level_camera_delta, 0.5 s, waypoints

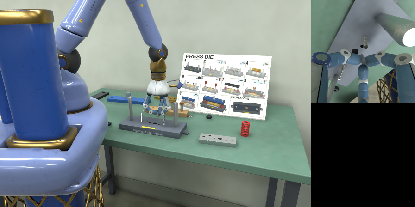R 3 394 960, -1 100 0, -29 0 -96, 9, tips 0 -12 132, 8 7 132, -12 7 131. Base. Camera 469, -1 34 94, 100 3 0

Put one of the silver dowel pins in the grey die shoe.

R486482513501472500496t500501499i498497498m501499499
